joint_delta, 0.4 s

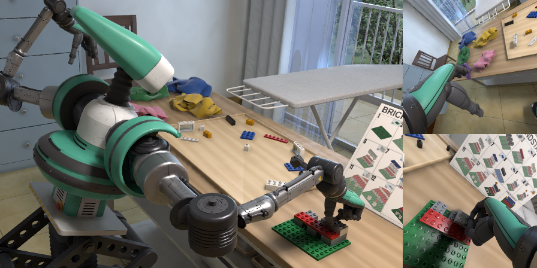R joints 114 100 -91 110 86 -57 8, 510 -464 41, 1 0 -100, 100 6 1, 0, tips 18 40 103, 19 55 105, 6 44 72, -10 40 64, -21 39 58. L joints 115 132 -32 123 111 -110 21, 195 472 288, -2 0 -100, -90 -43 2, 96, tips 15 12 123, 21 -106 124, 4 -106 125, -13 -107 122, -28 -104 102. Torso joints 113. Base. Camera -385 -1132 719, 52 76 -39, 84 -55 5

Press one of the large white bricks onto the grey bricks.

R502499512498506482499501t500497503i500502503m500499501r500500501l501500501 L498499502499500499501500 B500500500
